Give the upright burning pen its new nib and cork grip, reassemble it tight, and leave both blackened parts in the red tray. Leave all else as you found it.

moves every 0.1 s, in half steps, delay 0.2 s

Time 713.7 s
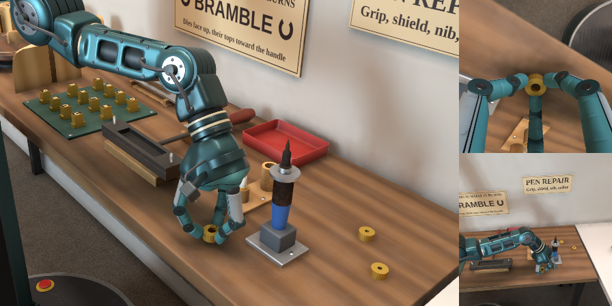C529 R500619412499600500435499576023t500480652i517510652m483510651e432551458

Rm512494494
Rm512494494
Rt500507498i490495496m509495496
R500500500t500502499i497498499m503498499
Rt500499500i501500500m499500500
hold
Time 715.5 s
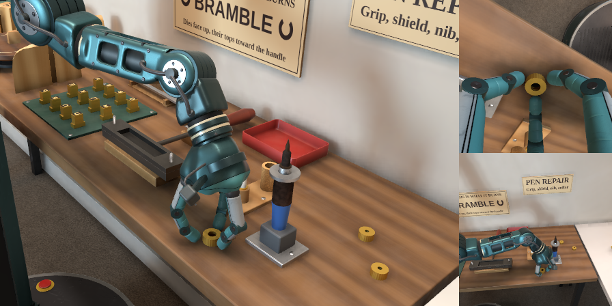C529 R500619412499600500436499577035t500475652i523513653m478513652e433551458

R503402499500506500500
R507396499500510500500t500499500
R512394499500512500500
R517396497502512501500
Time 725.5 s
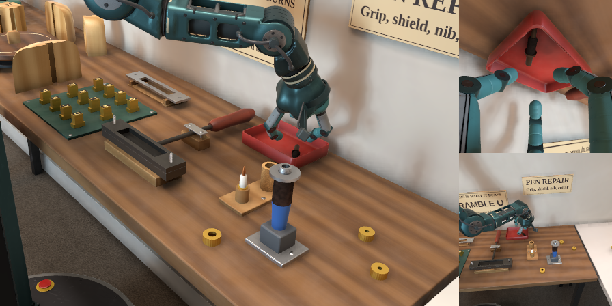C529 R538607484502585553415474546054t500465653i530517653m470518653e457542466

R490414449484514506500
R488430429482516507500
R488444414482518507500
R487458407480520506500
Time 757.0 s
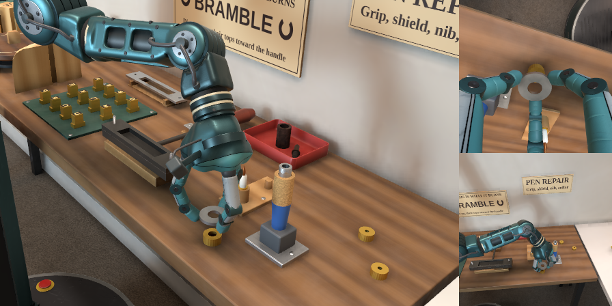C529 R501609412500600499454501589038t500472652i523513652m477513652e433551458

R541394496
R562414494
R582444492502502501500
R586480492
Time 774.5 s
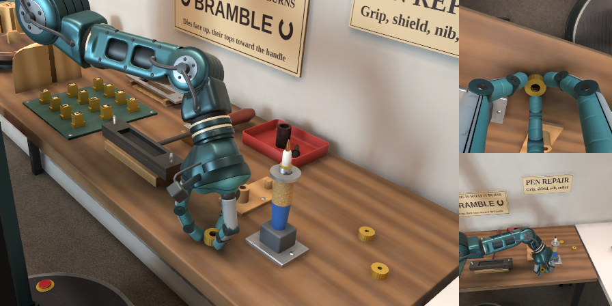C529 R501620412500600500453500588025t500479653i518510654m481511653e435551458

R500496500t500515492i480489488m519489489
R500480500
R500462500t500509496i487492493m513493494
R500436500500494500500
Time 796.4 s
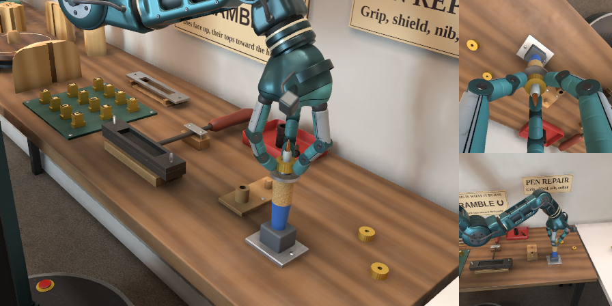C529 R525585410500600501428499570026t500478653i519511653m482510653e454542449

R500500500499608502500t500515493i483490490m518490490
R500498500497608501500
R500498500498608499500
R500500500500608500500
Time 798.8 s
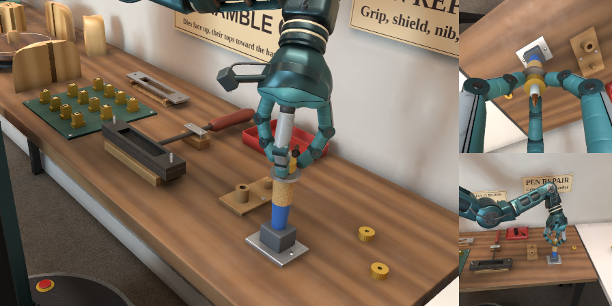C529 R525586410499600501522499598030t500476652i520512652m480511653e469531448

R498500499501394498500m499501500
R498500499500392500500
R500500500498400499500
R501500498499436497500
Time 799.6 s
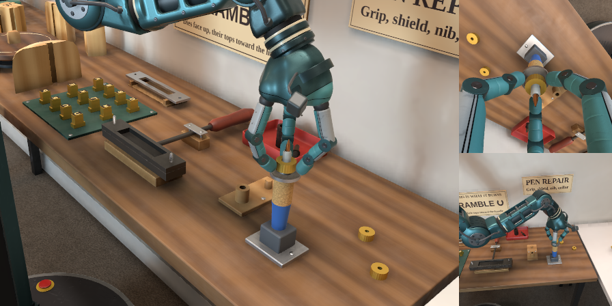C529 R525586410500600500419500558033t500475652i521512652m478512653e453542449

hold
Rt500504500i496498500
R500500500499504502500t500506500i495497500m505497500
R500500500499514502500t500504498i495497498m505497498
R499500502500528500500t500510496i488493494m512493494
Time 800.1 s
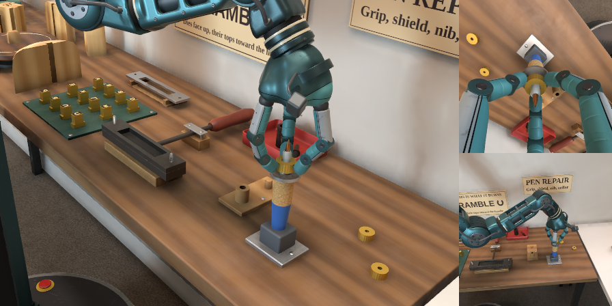C529 R525586410500600500419500559027t500478653i519511653m482511653e453542449

R497502501500558500500t500515492i482489489m519489488
R499502502500588500500t500516492i481489488m520489488
R500500500499604502500i482489489
R500500500499608502500m518489489
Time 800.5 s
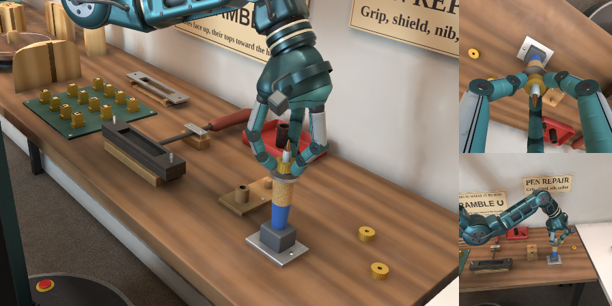C529 R525586410500600500441500581023t500480653i517510652m483510652e455541450

R500500500499610502500i482490490
R499500502500608500500
R499498502500608500500
R500498500499608502500
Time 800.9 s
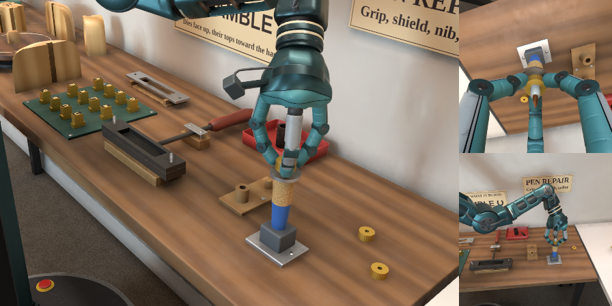C529 R525586410500600501516499599023t500480652i517510652m483510652e465535450

R500500500499604502500
R500500500500596500500
R497498501500566500500
hold
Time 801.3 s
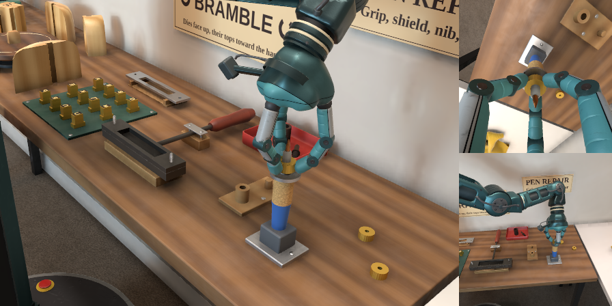C529 R525586410500600500580500560023t500480652i517510652m483510652e477521445

hold
R499498502500500500500
hold
hold
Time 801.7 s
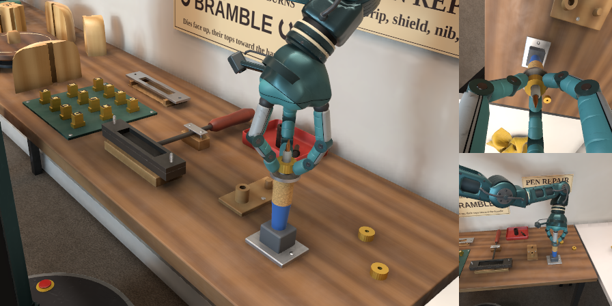C529 R525586410500600500590500543023t500480652i517510652m483510652e481514441

Rt500513494i485491492m516490491
R499500502500496500500t500505498i493496497m507496497
R497500501500486500500t500499500i501500500m499500500
R499500502500470500500t500499500
R500500500500438500500t500498500i501501500m499501500
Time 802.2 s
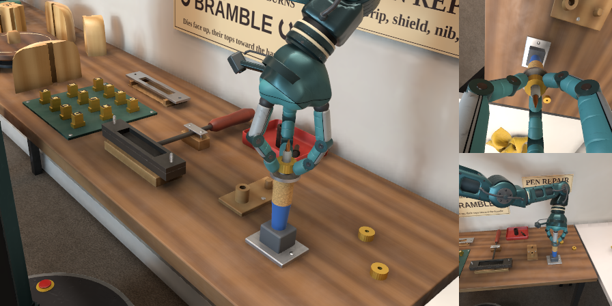C529 R525586410500600500590500544024t500480652i517510652m483510652e481514441

R500500500500410500500t500498500i502501500m499501500
R499500502500396500500t500497500i503502500m498501500
R499500502500392500500m498501499
R498500499500394500500
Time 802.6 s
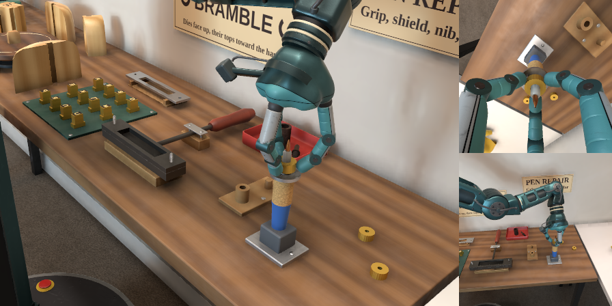C529 R525586410500600500557500582029t500477653i519511652m481511653e475524446

R498500499500394500500m498501500
R498500499501394498500
R498500499501392498500
R498500499500392500500
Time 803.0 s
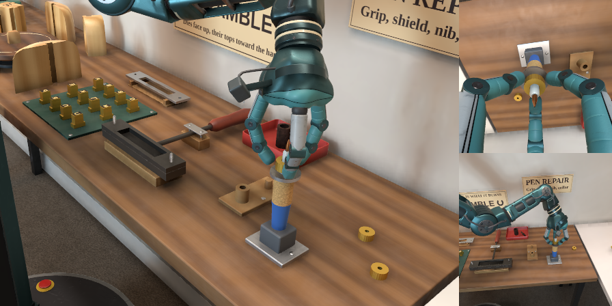C529 R525586410499600500483499599033t500475653i521512652m479512652e463536450

R501500498500400500500
R501500498499438497500
R501500498499476497500
hold
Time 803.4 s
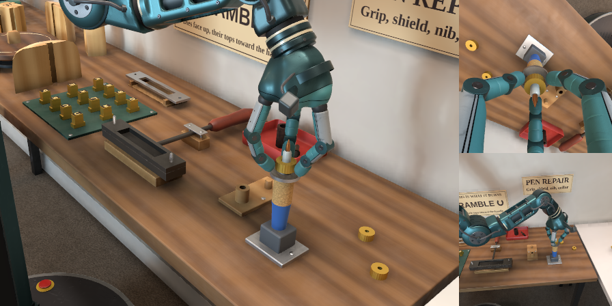C529 R525586410499600500422500562033t500475653i521512652m478513652e454542449

hold
Rt500503500i498499500m502499500
R498500499502502501500t500505500i496498500m504498500
Rt500505500m504497500
R500500500500504500500t500505500i496497500m504497500
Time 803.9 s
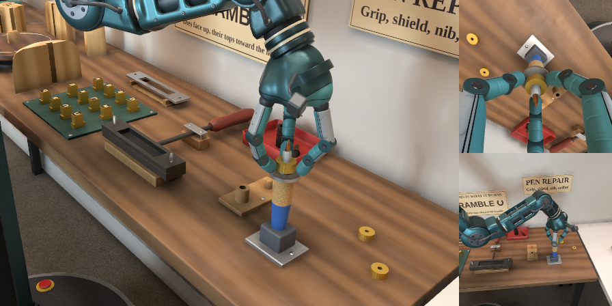C529 R525586410500600500419500558033t500476653i521512652m478513652e453542449

R499500502499512502500t500500499i499500500m505497500
R499500502499526502500t500504498i495497498m505497498
R499500502500558500500t500510495i488493493m512493493
R500500500500590500500t500515493i483490490m516491490
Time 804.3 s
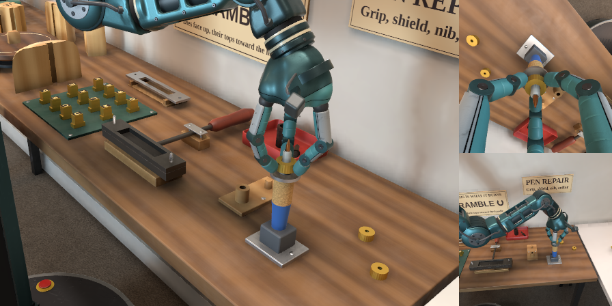C529 R525586410500600500421500562026t500479653i519511653m482511653e453542449

R500500500499606502500t500514495i486492493m513493493
R500498500499608502500t500514494i486492493m513492493
R500498500497608501500t500515494i485491492m515491492
R500498500498608499500t500516492i483489490m517490490
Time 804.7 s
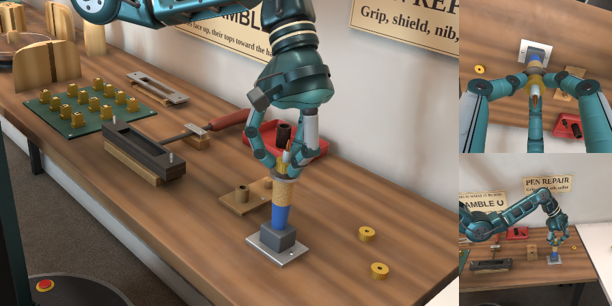C529 R525586410499600501467499594023t500480652i517510652m483510652e459539450

R499498502500608500500t500516493i483489490
R500498500500606500500i483489490
R500498500499604502500
R500498500499598502500
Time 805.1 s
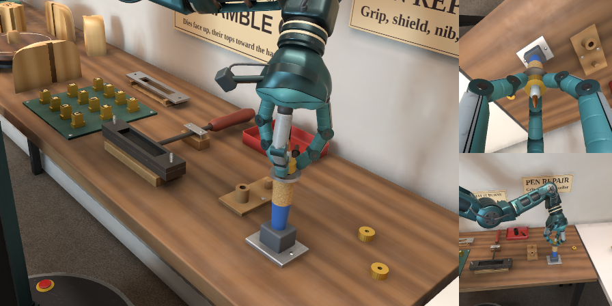C529 R525586410500600500544499590023t500480652i517510652m483510652e470529448

R499498502500566500500
R497498501500528500500
hold
hold
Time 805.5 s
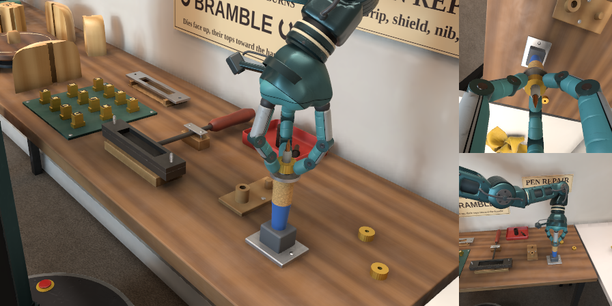C529 R525586410500600500590500545023t500480652i517510652m483510652e481514441

R499498502500498500500t500513494i485491492m515491492
R500498500500496500500t500506498i494496497m507496497
R499498502500486500500t500499500i501500500m499500500
R499500502500470500500t500499500
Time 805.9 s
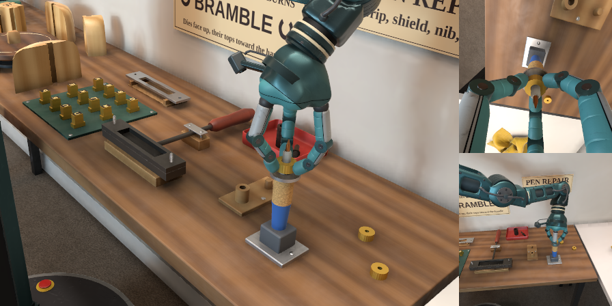C529 R525586410500600500591500542023t500480652i517510652m483510652e481513441

R500500500500438500500t500498500i501501500m499501500
R500500500503410499500t500498500i502501500m499501500
R499500502500396500500t500497500i503502500m497501500
R497500501500392500500t500498499
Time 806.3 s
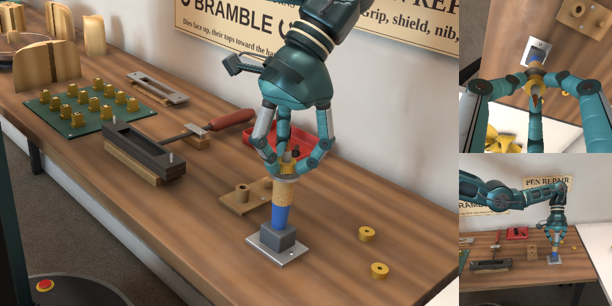C529 R525586410500600500578500563027t500478653i519511652m481511652e478520444

R498500499500392500500i501501500
R498500499501394498500
R498500499501394498500
R498502499500394500500i501500500
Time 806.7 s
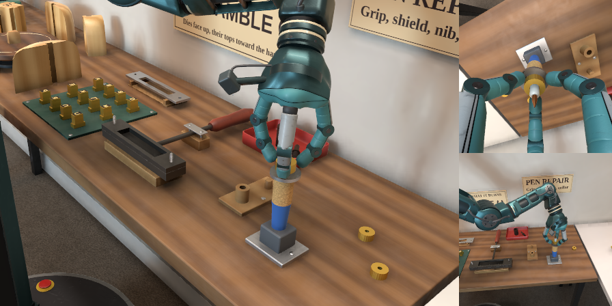C529 R525586410499600501512499599033t500475652i521512652m479512652e466534449

R498500499500394500500
R500500500501400498500
R501500498499436497500
hold
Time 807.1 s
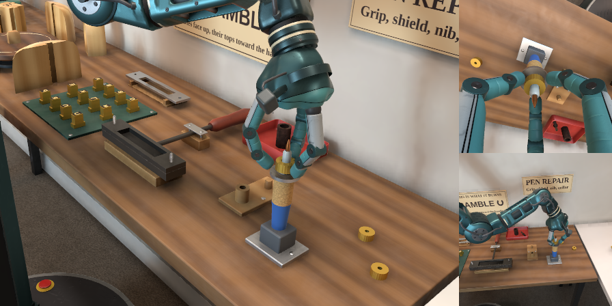C529 R525586410499600501439499579033t500475652i521512652m479512652e455541450

R500500500500496500500
hold
hold
R498500499t500502500i498499500m502499500
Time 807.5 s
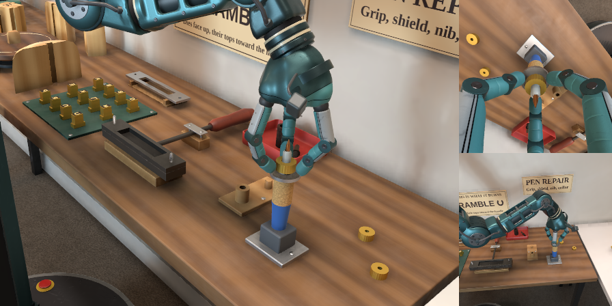C529 R525586410500600500419500559033t500475652i522513652m479512652e453542449

Rt500504500i496498500m504498500
R498500499500502500500
R499500502500504500500t500504500i496498500m504498500
R499500502500512500500t500499500i496498500m501500500
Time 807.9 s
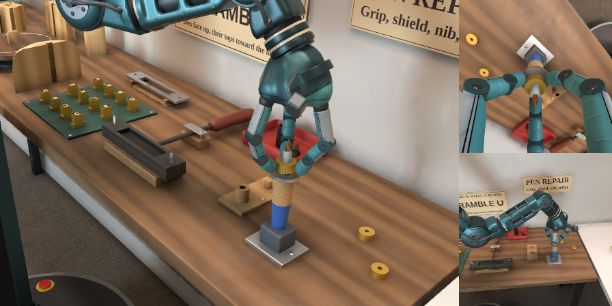C529 R525586409500600500419500559030t500477652i520512652m480512652e453542449

R500500500500526500500t500501500i499500500m501499499
R500502500501560503500t500506497i493496496m508495496
R499502502499590502500t500513495i487492493m515491492
R502500501497604501500t500515493i484491491m518490490
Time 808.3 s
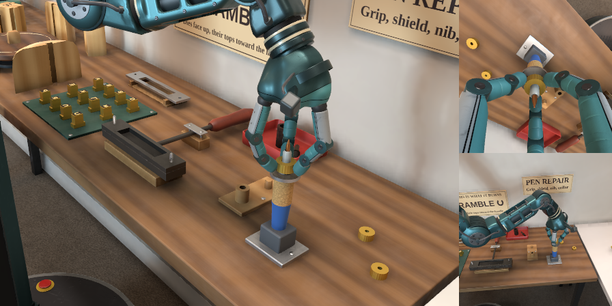C529 R525586409500600500425500566027t500477653i518510653m481511653e453542449

R502500501498606499500t500516493i484491491m518489490
R500498500500608500500t500515493m518489490
R500498500500608500500
R501500498499608502500
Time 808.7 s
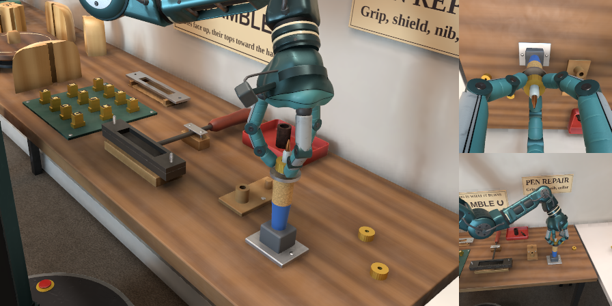C529 R525586410500600500486500599023t500479652i516509651m483510652e461537450

R501498498499608502500
R500498500500602500500
R500498500500596500500
R498498499499566502500
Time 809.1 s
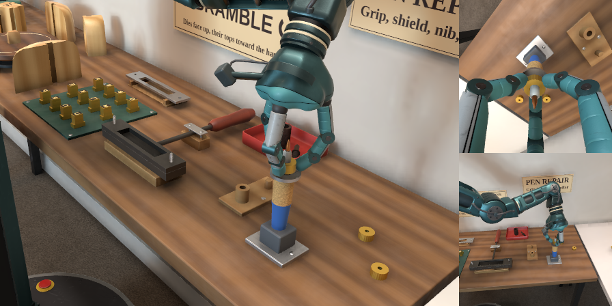C529 R525586410500600500560500580023t500480652i516509651m483510652e474525446

R498498499499530502500
hold
Rm517489490
Rt500513494i486491492m516490491
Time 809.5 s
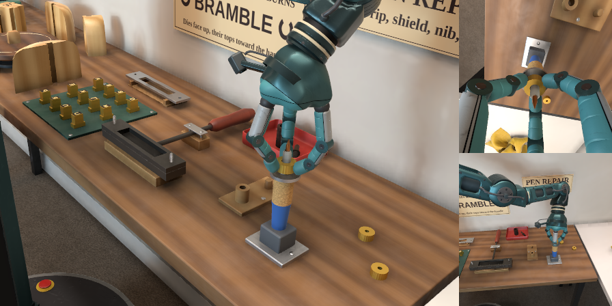C529 R525586410499600500590501543023t500480652i516509651m483510652e482513441

Rt500506498i494496497m507495497
R498498499500498500500t500499500i500500501m500500501
R498498499500488500500t500499500i501500500m499500500
R498500499500476500500t500498500i501501500m499501500
R498502499501450498500t500498500i501501499m498501499
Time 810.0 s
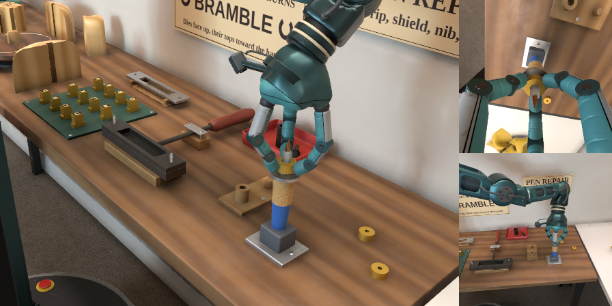C529 R525586410499600500590501543024t500479652i517510652m482510652e482513441

R500502500501418498500
R499502502500398500500
R499500502500394500500
R497500501500392500500
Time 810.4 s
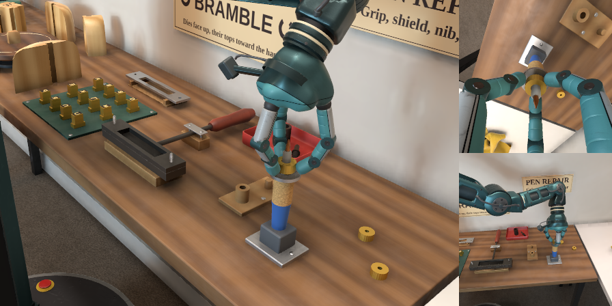C529 R525586409500600501569499572029t500476652i519511652m480511652e476523445

R498500499500392500500
R498500499500394500500i501501500m499501500
R500500500501394498500t500499500i502501501
R500500500501394498500
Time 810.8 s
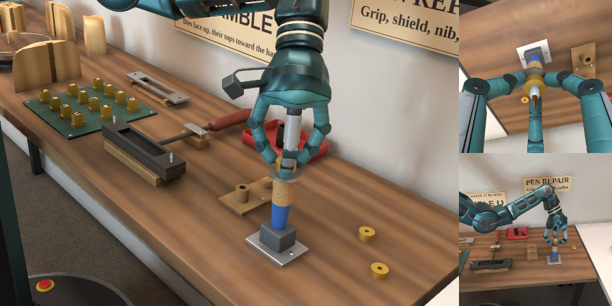C529 R525586410499600501498499600030t500476652i519511651m480512652e463536450

R498500499501394498500
R499498497498424499500i501501500
R501498498498466499500
hold
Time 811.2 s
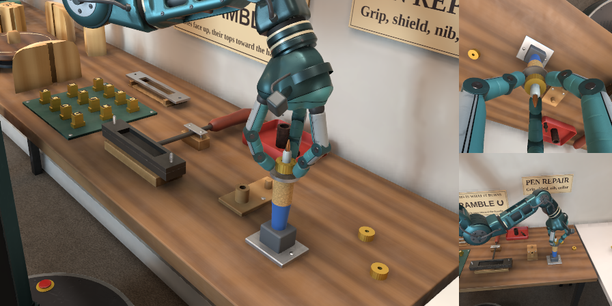C529 R525586410499600501429499570032t500475652i521512652m479512652e454542449

hold
Rt500501500
Rt500504500i496498500m503498500
R498500499502502501500
